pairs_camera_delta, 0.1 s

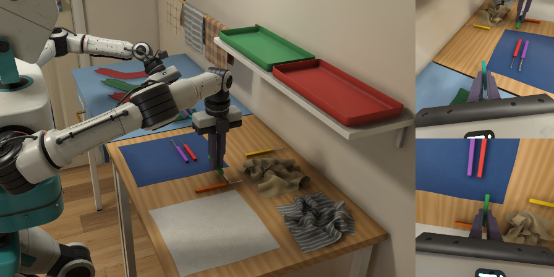R 25 72 1346, 0 87 50, 91 -20 35, 10. L -71 -87 1595, 58 81 -3, -60 40 -70, 10. Base. Camera 1554, 0 -87 -50

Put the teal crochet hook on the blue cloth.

R: position x=-26 y=-17 z=+27 rotation rx=+0.3 ry=+0.2 rz=+0.2 grip=-3 | L: position x=-15 y=+2 z=-4 rotation rx=+0.0 ry=+7.9 rz=+4.5 grip=-3 | base forward=+0 left=+0 turn_left=+0.0
